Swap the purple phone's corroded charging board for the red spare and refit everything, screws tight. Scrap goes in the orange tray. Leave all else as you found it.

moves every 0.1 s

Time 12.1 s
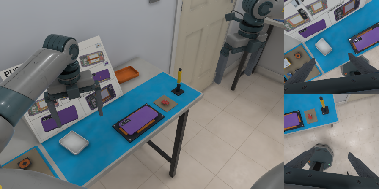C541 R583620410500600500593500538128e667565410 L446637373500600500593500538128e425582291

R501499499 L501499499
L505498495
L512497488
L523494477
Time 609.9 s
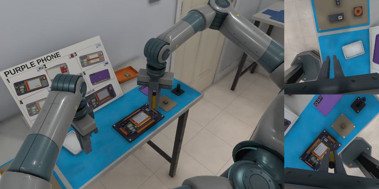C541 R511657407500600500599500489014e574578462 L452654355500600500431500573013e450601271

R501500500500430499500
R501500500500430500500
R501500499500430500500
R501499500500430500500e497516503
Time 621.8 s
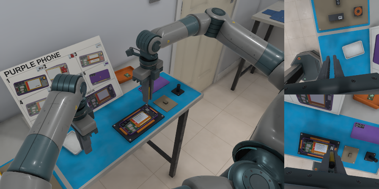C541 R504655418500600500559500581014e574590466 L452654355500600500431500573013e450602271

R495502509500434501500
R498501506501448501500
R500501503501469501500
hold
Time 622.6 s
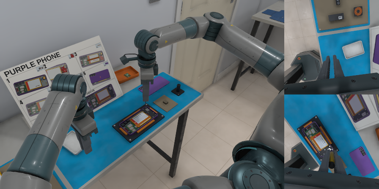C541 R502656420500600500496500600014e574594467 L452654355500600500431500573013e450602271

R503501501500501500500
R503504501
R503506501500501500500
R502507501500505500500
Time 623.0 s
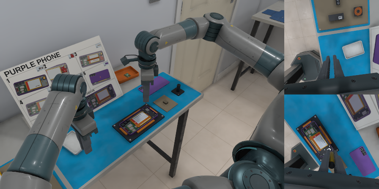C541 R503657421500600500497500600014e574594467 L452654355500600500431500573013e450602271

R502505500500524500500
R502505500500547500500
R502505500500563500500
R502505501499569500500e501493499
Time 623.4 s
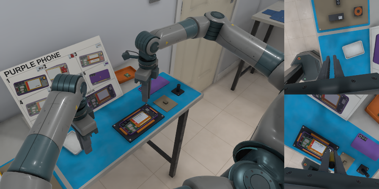C541 R503657421499600501549500587014e574593467 L452654354500600500431500573013e450602271

R502505501499570500500
R502505500499571500500
R502505500500571500500
R502505500500571500500
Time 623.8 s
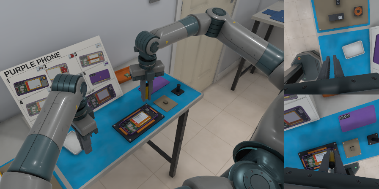C541 R503657421500600500598500521014e575589467 L452654354500600500431500573013e450602271

R502505500499571500500e501490498
R502505500499571500500
R502505499499571500500
R502505499500571500500
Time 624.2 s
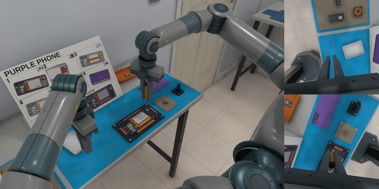C541 R503657421500600500580500440014e575585466 L452654355500600500431500573013e450602271

R502505499500571500500
R501505499500571500500e500488495
R501505499499571500500e500487495
R501505499500571500500
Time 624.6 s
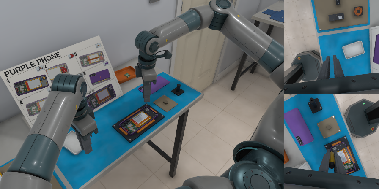C541 R503657421500600500507500400014e576580464 L452654354500600500431500573013e450602271

R501505499500571501500
R501505499500571501500
R501505499500571501500
R501505500500572500500e498484490
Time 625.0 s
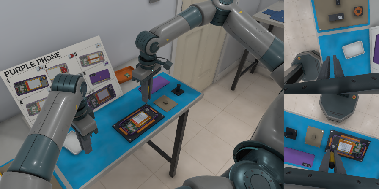C541 R503657421500600500429500429014e576574462 L452654354500600500431500573013e450602271

R500505500500573500500e498481488
R500505500500574500500
R501505500500575500500
R501505500500575500500
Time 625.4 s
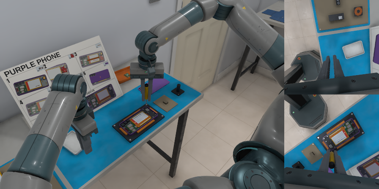C541 R503657421500600499401500510014e576567458 L452654354500600500431500573013e450602271

R501505500500569500500
R501505500501547500500
R501505500501524500500
hold
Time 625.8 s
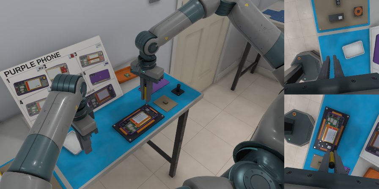C541 R503657421500600500419500559014e576561454 L452654354500600500431500573013e450602271

hold
hold
R501500501500499500500
R502497501500494500500
R502496500500474500500
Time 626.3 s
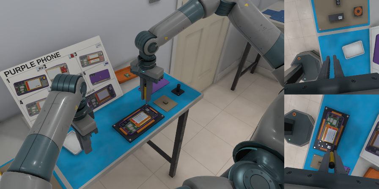C541 R503657421500600500418500558014e576561454 L452654355500600500431500573013e450602271

R502496499500451500500
R502497499500434500500
R502499500500428500500
R502499501500427500500e499523513
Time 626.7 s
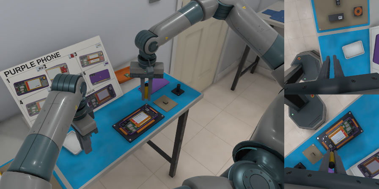C541 R503656421500600500400500493014e576567458 L452654355500600500431500573013e450602271

R502500500500427500500
R501499500500427501500
R501500500500427500500
R502500501500428500500e498520508
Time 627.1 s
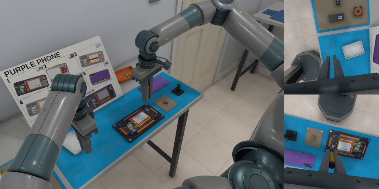C541 R503656421500600500442500418014e576574462 L452654354500600500431500573013e450602271

R501500500500429500500
R501499500500429500500
R501499500500430500500
R501499500500430500500
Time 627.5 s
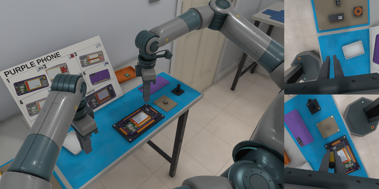C541 R503656421500600500524500403014e576581465 L452654354500600500431500573013e450602271

R502500500500430500500e498515504
R502499500500430500500
R501499500500430500500
R501499500500430500500
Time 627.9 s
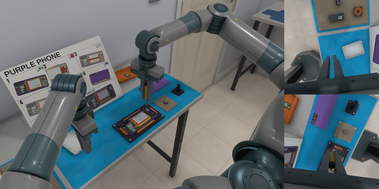C541 R503656421500600500589500454014e575586466 L452654355500600500431500573013e450601271

R501500500500430500500
R501500501500430500500e496514501
R501499500500430500500
R501499500500430500500
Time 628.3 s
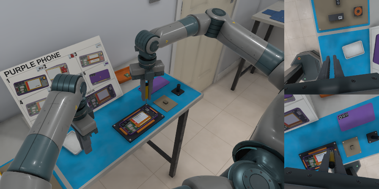C541 R503656421500600500593500536014e575590467 L452654355500600500431500573013e450602271

R501499500501430500500
R501500500501430500500e496509499
R501500499501430500500
R501501499500437500500
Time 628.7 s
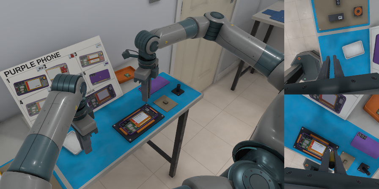C541 R503656421500600500534500594014e574594467 L452654355500600500431500573013e450602271

R502504499500458500500
R502506500500487500500
R502505500500522500500
R502505501500549500500
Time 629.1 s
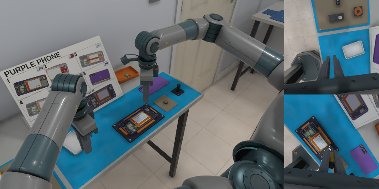C541 R503657421500600500508500600014e574595467 L452654354500600500431500573013e450601271

R502505501500565500500e500495499
R502505501500570500500e501493499
R502505501500571500500e501492499
R502505500499572500500e501493499
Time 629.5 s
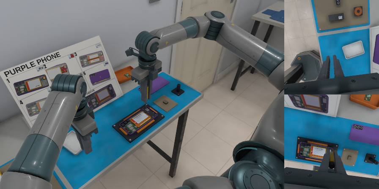C541 R503657421499600501576500565014e574592467 L452654354500600500431500573013e450602271

R502505500499572500500e501493499
R502505500499572500500e500493498
R502505500500571500500e500493498
R502505500500571500500e501491498
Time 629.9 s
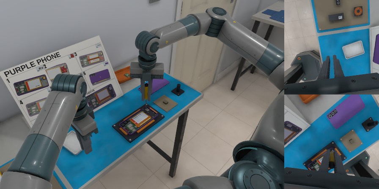C541 R503657421500600500599501485014e575588467 L452654354500600500431500573013e450602271

R502505500500572500500
R502505500499572500500
R502505499499572500500
R502505499499572500500
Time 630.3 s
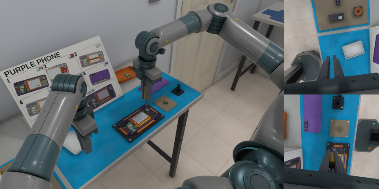C541 R503657421500600500553500415014e575584466 L452654354500600500431500573013e450602271

R502505499500572500500e500487495
R502505499500571500500
R501505499500571500500
R501505499500571500500
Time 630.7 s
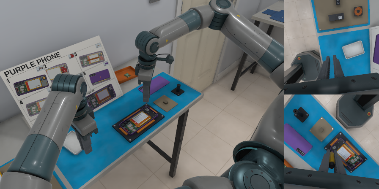C541 R503657421500600500472500404014e576579464 L452654354500600500431500573013e450602271

R501505499500572500500
R501505499500573501500e499485492
R501505499500575501500e499483491
R501505500500575501500e499482490
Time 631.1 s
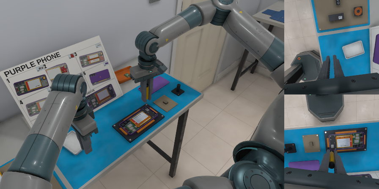C541 R503657421500600500409500460014e576573461 L452654354500600500431500573013e450602271

R501505500500575500500e498483489
R501505500500575500500e498482487
R501505500500566500500e497484488
R501505500500543500500e498490492
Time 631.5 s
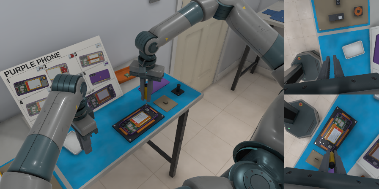C541 R503657421500600500410500544014e576565457 L452654354500600500431500573013e450602271

R501505500500521500500
hold
hold
hold
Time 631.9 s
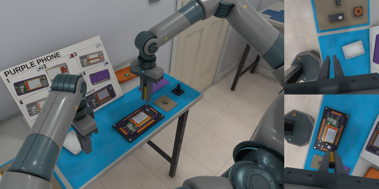C541 R503657421500600500419500559014e576564456 L452654354500600500431500573013e450602271

R501501500500500501500
R501497500500495501500
R501496500500474500500
R502496500500451500500
R502497500500434500500
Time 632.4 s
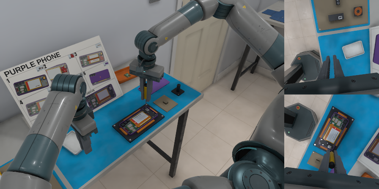C541 R503656421500600500407500536014e576566457 L452654355500600500431500573013e450602271

R502498500500428500500
R502500500500427500500
R502500500500427500500
R502500501500428500500e499520509
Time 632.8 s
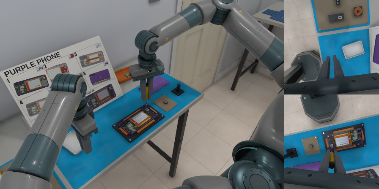C541 R503656421500600500413500451014e576574462 L452654355500600500431500573013e450601271

R502499501500429500500
R502499500500430500500
R501499500500430500500
R501500500500430500500
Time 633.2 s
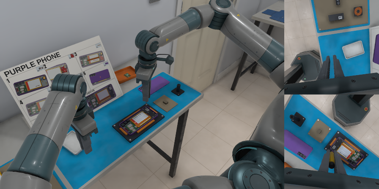C541 R503656421500600500480500402014e576580464 L452654355500600500431500573013e450601271

R501500500500430500500e498515504
R501500500500430500500
R501499500500430500500
R501499500500430500500
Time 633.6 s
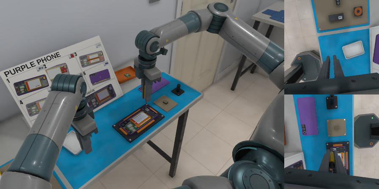C541 R503656421500600500560500420014e575585466 L452654354500600500431500573013e450602271

R501499501500430500500
R501499500500430500500
R501500500500430500500e497512501
R501500500500430500500
